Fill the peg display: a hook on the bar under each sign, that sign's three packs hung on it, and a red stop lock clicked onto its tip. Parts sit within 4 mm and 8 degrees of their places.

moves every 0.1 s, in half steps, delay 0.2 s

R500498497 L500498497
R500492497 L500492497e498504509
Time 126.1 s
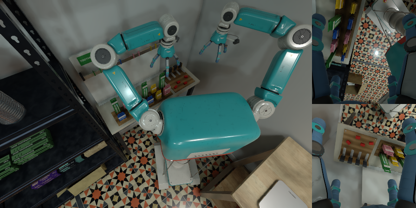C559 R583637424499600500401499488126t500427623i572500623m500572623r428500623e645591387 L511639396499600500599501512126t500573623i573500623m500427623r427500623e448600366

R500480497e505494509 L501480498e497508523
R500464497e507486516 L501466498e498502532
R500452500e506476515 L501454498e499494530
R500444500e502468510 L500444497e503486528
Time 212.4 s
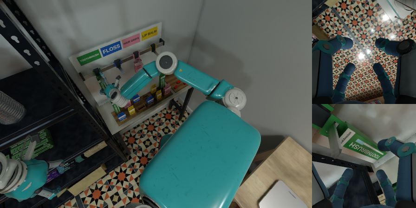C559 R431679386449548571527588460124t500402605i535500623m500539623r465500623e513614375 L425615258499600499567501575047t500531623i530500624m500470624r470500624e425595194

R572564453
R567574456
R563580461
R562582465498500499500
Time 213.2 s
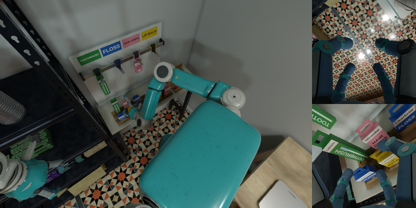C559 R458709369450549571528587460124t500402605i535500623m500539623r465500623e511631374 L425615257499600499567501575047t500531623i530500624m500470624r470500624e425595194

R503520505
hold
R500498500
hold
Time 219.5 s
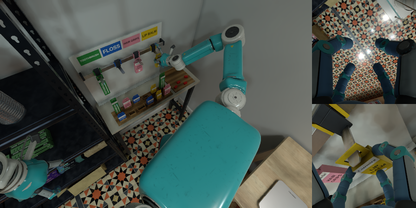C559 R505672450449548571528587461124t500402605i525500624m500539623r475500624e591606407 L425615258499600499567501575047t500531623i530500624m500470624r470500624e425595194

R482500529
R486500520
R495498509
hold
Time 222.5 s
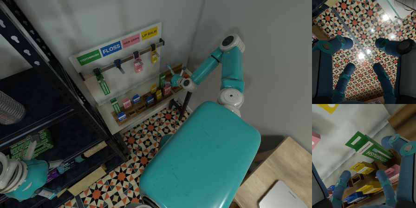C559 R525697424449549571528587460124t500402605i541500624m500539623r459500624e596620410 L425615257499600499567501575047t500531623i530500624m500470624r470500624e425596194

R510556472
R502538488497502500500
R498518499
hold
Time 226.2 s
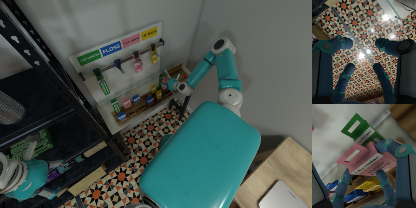C559 R517700422451550571528587459124t500402605i532500624m500539623r468500624e589625411 L425615257499600499567501575047t500531623i530500624m500470624r470500624e425596195

R426436489
R423438494500498503500
R421442503
R424448511
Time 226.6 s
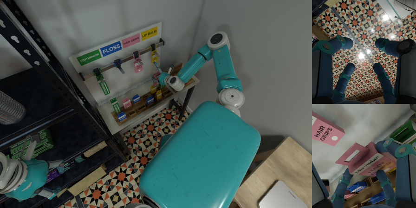C559 R499684421450550571528587459124t500402605i532500624m500539623r468500624e577615411 L425615257499600499567501575047t500531623i530500624m500470624r470500624e425596195

R430454513
R446464510
R463476504502498501500
R483486502e485490496
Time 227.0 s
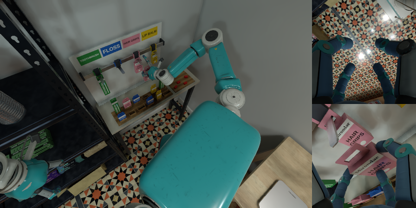C559 R484674423450550571528587459124t500402605i532500624m500539623r468500624e568611409 L425615258499600499567501575047t500531623i530500624m500470624r470500624e425596195

hold
hold
hold
R495498509
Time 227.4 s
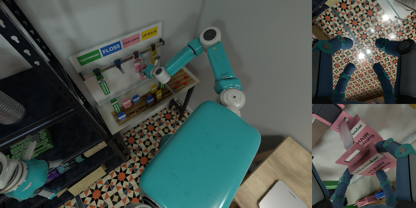C559 R481673424449549571528587460124t500402605i532500624m500539623r468500624e566610409 L425615257499600499567501575047t500531623i530500624m500470624r470500624e425596195

R489498520
R487498523
R483496525
R482496529
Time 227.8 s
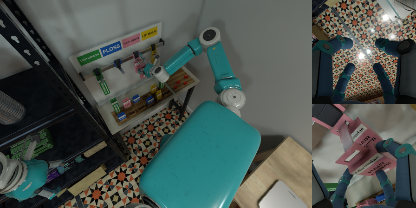C559 R480673427449549571528587460124t500402605i532500624m500539623r468500624e566610409 L425615257499600499567501575047t500531623i530500624m500470624r470500624e425596195

R480498530
R484500526
R488500518
R495498509
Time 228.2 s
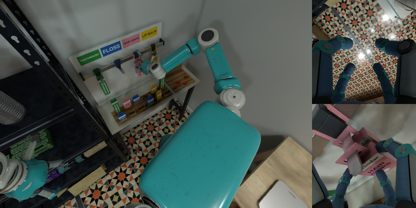C559 R475673433449549571528587460124t500402605i532500624m500539623r468500624e564611409 L425615257499600499567501575047t500531623i530500624m500470624r470500624e425596195

R499496502
hold
hold
Ri511500500r489500500
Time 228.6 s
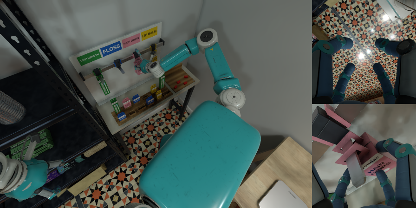C559 R474673435449549571528587460124t500402605i532500624m500539623r468500624e563611409 L425615257499600499567501575047t500531623i530500624m500470624r470500624e425596195

hold
Ri512500500r488500500
Ri506500500r494500500
Ri500500499r500500499
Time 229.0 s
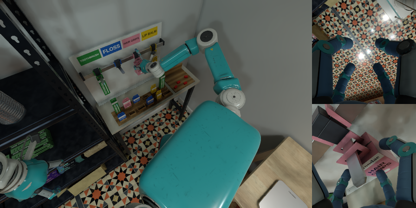C559 R474673435449549571528587460124t500402605i540500624m500539623r461500624e563611409 L425615258499600499567501575047t500531623i530500624m500470624r470500624e425596195

Ri497500500r503500500
Ri497500500r503500500
Ri498500500
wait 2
R513496484
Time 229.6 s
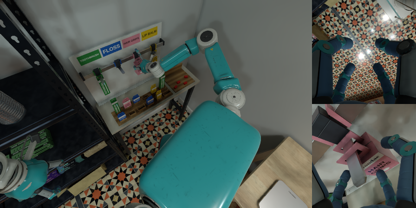C559 R474673435449549571528587460124t500402605i540500623m500539623r460500623e563611409 L425615257499600499567501575047t500531623i530500624m500470624r470500624e425596195

R526498467
R538512456
R548528451
R556544447
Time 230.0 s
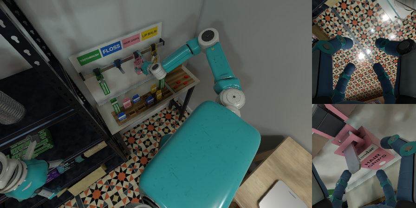C559 R477673431449549571528587460124t500402605i540500623m500539623r460500623e565611409 L425615258499600499567501575047t500531623i530500624m500470624r470500624e425596195

R561556447500502500500e509530508
R564560446e505538507
R563560445e507544508
R561562447e502548507
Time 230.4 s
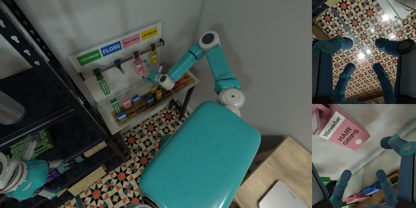C559 R491686418450549571528587460124t500402605i540500623m500539623r460500623e568618411 L425615258499600499567501575047t500531623i530500624m500470624r470500624e425596195

R560566451498500499500e497554503
R557570456e496562502 Le498502499
R553574460e496568499
R546576465e494572495
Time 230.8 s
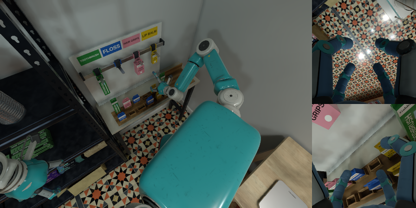C559 R503699408450549571528587459124t500402605i540500623m500539623r460500623e568626412 L425615257499600499567501575047t500531623i530500624m500470624r470500624e425596195

R540574473e495568493
R523558490e497546495
R507538503498502499500
R499518504
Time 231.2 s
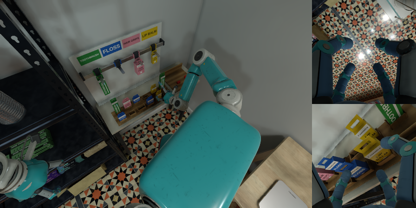C559 R512716402450550571528587459124t500402605i540500623m500539623r460500623e568641411 L425615257499600499567501575047t500531623i530500624m500470624r470500624e425596195

R499504502
hold
R503498500
R502498501
R494506511
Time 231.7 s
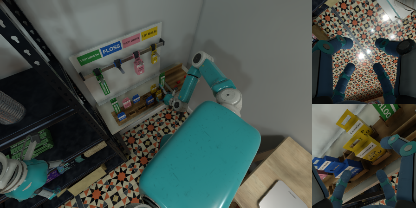C559 R512720403451550571528587459124t500402605i540500623m500539623r460500623e567644410 L425615257499600499567501575047t500531623i530500624m500470624r470500624e425596195

R486512520
R484516523
R484516523
R485514521
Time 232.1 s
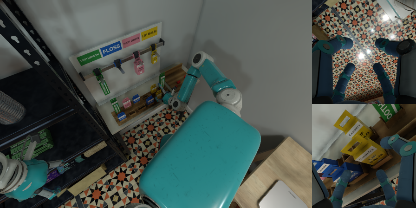C559 R510722406451550571529587459124t500402605i540500623m500539623r460500623e567645410 L425615257499600499567501575047t500531623i530500624m500470624r470500624e425596195

R488510518
R492504509
hold
hold
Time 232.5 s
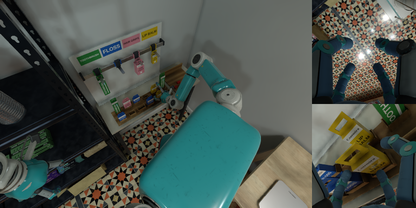C559 R507725410451550571528586459124t500402605i540500623m500539623r460500623e566646410 L425615258499600499567501575047t500531623i530500624m500470624r470500624e425596195

hold
Ri490500501r510500500
hold
Ri490500500r510500500
Ri489500499r510500500
hold
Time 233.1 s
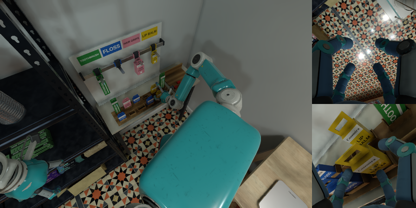C559 R507725410451550571529586459124t500402605i533500624m500539623r468500624e566646410 L425615257499600499567501575047t500531623i530500624m500470624r470500624e425596195

hold
Ri495500499r505500499
Ri492500499r508500498
Ri490500498r511500496
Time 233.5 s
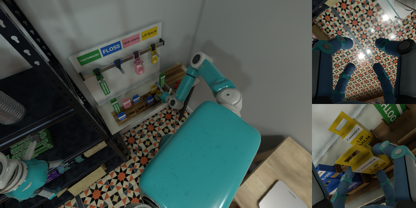C559 R507725410451550571529586459124t500402605i526500624m500539623r474500624e566646410 L425615257499600499567501575047t500531623i530500624m500470624r470500624e425596195

Ri488500497r513500495
Ri486500495r514500495
Rr515500494
R501494498
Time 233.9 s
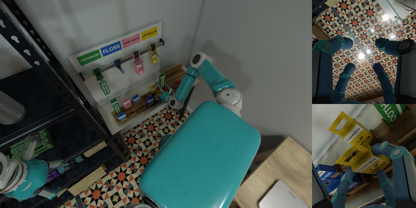C559 R507725410451550571529586459124t500402605i526500624m500539623r475500624e566646410 L425615257499600499567501575047t500531623i530500624m500470624r470500624e425596195

R501476498
R502454501
R498436509
R493422518e516436508
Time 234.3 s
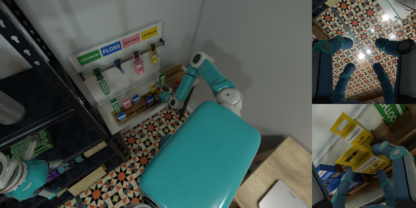C559 R507723410451550571529586459124t500402605i525500624m500539623r475500623e566644410 L425615258499600499567501575047t500531623i530500624m500470624r470500624e425596195

R486410533e522424508 Le504496498
R481406546e532420502
R479408558502500501500e537424499
R480412563
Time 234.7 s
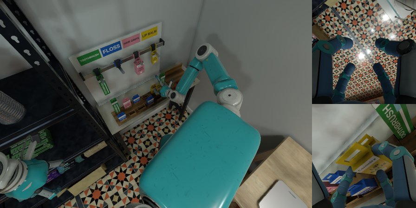C559 R505707414451550571528586459124t500402605i525500624m500539623r475500623e571631412 L425615258499600499567501575047t500531623i530500624m500470624r470500624e425596195

R485414570
R495418570
R520424568
R540434561
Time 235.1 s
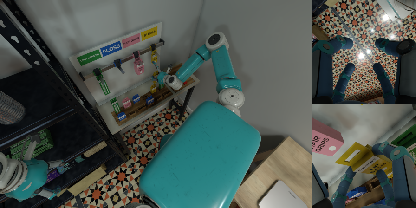C559 R501688428450550571528587459124t500402605i525500624m500539623r475500623e579616411 L425615257499600499567501575047t500531623i530500624m500470624r470500624e425595194

R543452545
R533468529
R516484515
hold
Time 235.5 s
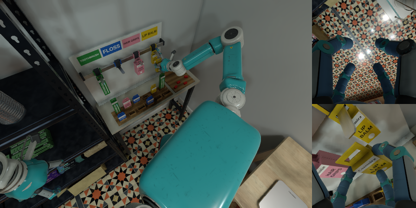C559 R507674441450549571528587459124t500402605i525500624m500539623r475500623e594608408 L425615257499600499567501575047t500531623i530500624m500470624r470500624e425595194

hold
hold
R497496507
R491496518502502501500
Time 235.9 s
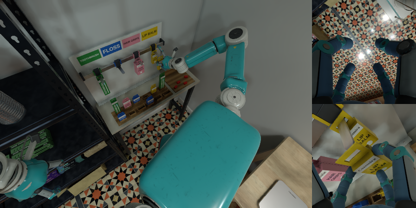C559 R509673443450549571528587459124t500402605i525500624m500539623r475500623e597607407 L425615258499600499567501575047t500531623i530500624m500470624r470500624e425595194

R485496524
R483498525
R480498528e473496504
R479498529
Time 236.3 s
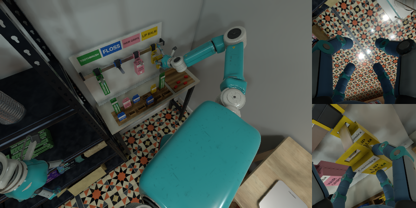C559 R507673447451549572527587459124t500402605i525500624m500539623r475500623e595608407 L425615257499600499567501575047t500531623i530500624m500470624r470500624e425595194

R481498526
R488500518
R495498509
hold
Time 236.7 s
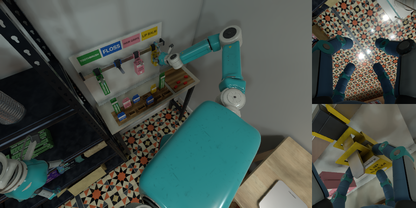C559 R502673453451549572527587459124t500402605i525500624m500539623r475500623e589608408 L425615257499600499567501575047t500531623i530500624m500470624r470500624e425595194

hold
R501498498
Ri508500500r490500500
Ri509500500r492500499
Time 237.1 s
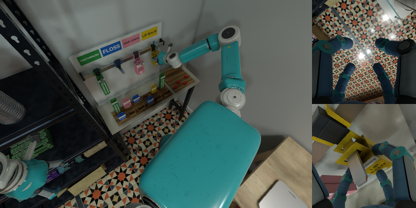C559 R502673454451549572527587459124t500402605i525500624m500539623r475500623e589608408 L425615257499600499567501575047t500531623i530500624m500470624r470500624e425595194

Ri509500499r492500499
Ri507500500r493500500
Ri502500499r497500500
Ri499500500r499500501
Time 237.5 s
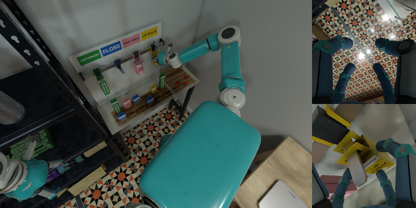C559 R502673454451549572527587459124t500402605i534500624m500539623r467500623e589608408 L425615257499600499567501575047t500531623i530500624m500470624r470500624e425595194

Ri498500499r501500500
hold
Rr501500500
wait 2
R514496480
R529498461
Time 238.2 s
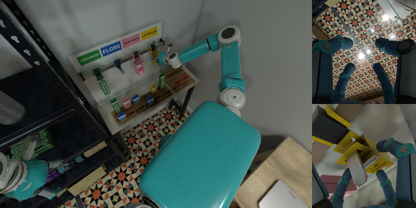C559 R502673454451549572527587459124t500402605i533500623m500539623r467500623e589608408 L425615257499600499567501575047t500531623i530500624m500470624r470500624e425595194

R541514443
R550536429
R550554425
R548566428
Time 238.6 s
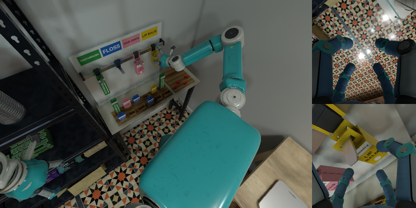C559 R507674447451549572527587459124t500402605i533500623m500539623r467500623e593608408 L425615257499600499567501575047t500531623i530500624m500470624r470500624e425595194

R540574437
R530576450e479542514
R517564473498498499500e471536510
R503544493
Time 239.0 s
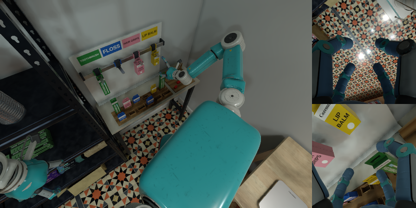C559 R517689432451549572527587460124t500402605i533500623m500539623r467500623e596616409 L425615257499600499567501575047t500531623i530500624m500470624r470500624e425595194

R499522502
R500506500498500499500
hold
hold
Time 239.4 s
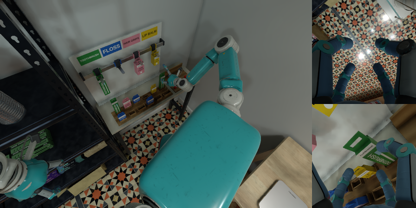C559 R519700428450550571528587459124t500402605i533500623m500539623r467500623e592621411 L425615258499600499567501575047t500531623i530500624m500470624r470500624e425595194

R493504512
R487512523
R484516526
R483516525
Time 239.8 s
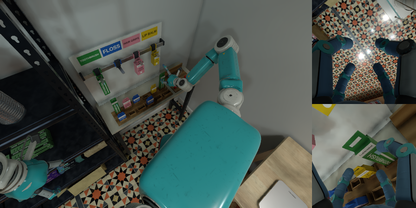C559 R518701430451550571528587459124t500402605i533500623m500539623r467500623e590622411 L425615257499600499567501575047t500531623i530500624m500470624r470500624e425595194

R485512521
R489510517
R494504508
hold
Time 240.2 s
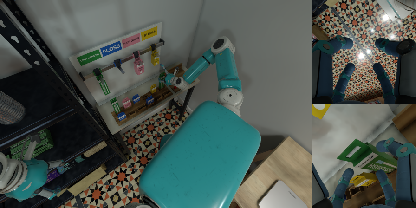C559 R515704435451550571529587459124t500402605i533500623m500539623r467500623e588624412 L425615257499600499567501575047t500531623i530500624m500470624r470500624e425595194

R500496500
hold
Ri491500500r508500500
Rr509500500
Ri492500500r509500500
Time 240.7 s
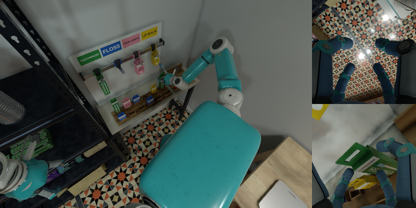C559 R514705436451550571528587459124t500402605i532500623m500539623r468500623e587624412 L425615257499600499567501575047t500531623i530500624m500470624r470500624e425595194

hold
Ri497500500r504500500
Ri494500500r506500499
Ri492500499r507500498
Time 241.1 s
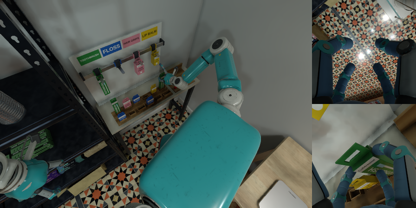C559 R514705436451550571528587459124t500402605i526500623m500539623r475500624e587624412 L425615257499600499567501575047t500531623i530500624m500470624r470500624e425595194

Ri490500498r509500497
Ri489500496r510500497
Rr511500496
hold
hold
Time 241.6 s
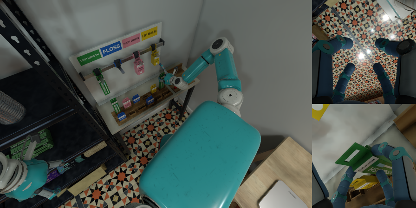C559 R514705436451550571528587459124t500402605i524500624m500539623r475500624e587624412 L425615257499600499567501575047t500531623i530500624m500470624r470500624e425595194

R501478498
R501456498
R500444490
R497442475
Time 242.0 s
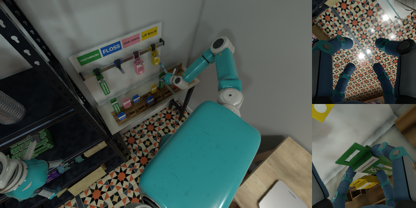C559 R514702436451550571528587459124t500402605i524500624m500539623r476500624e587623412 L425615258499600499567501575047t500531623i530500624m500470624r470500624e425595194

R486448447
R473456422e460486501
R456460418e435488504
R440462428e416488502
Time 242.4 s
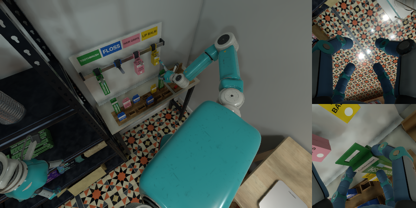C559 R512691428451550571528587459124t500402605i524500624m500539623r476500624e590617410 L425615257499600499567501575047t500531623i530500624m500470624r470500624e425595194

R422460450502500501500e412490498
R409458473
R400464486
R397470491
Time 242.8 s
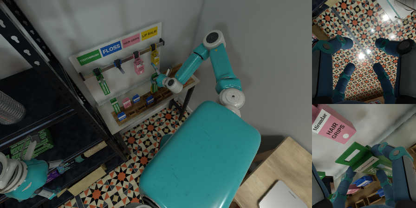C559 R494682414450549571528587459124t500402605i524500624m500539623r476500624e569614410 L425615258499600499567501575047t500531623i530500624m500470624r470500624e425595194

R395480487
R396490480
R397498468
R401502461e408516458
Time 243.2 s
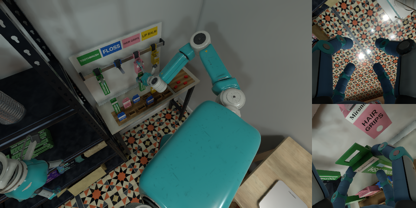C559 R471678411450550571528587459124t500402605i524500624m500539623r476500624e550614406 L425615258499600499567501575047t500531623i530500624m500470624r470500624e425595194

R404504453e408518451
R406500447502498501500
R409496444
R411488441
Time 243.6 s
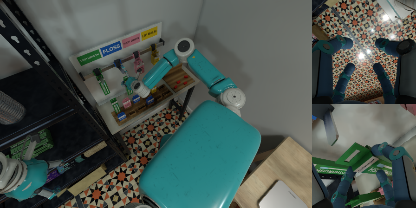C559 R449679401450549571527587459124t500402605i524500624m500539623r476500624e531618395 L425615257499600499567501575047t500531623i530500624m500470624r470500624e425595194

R417478440502500501500
R424474444
R443474456
R464478471
